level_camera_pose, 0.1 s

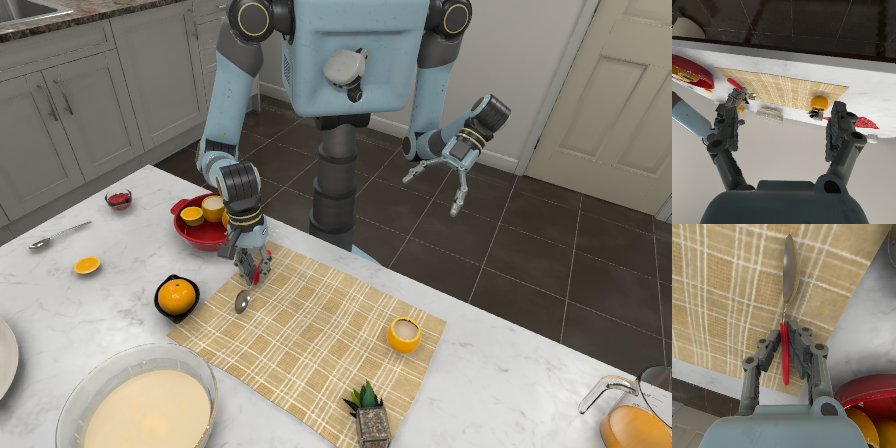R -124 675 597, 12 98 -15, -97 15 19, 9. L 243 539 730, -54 70 -47, 78 20 -60, 104. Camera 1454, 5 65 76, 100 -7 0
R469669399512598485403515519009 L561635433446570453578520440104

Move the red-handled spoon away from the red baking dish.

R469668398512598484403515519010
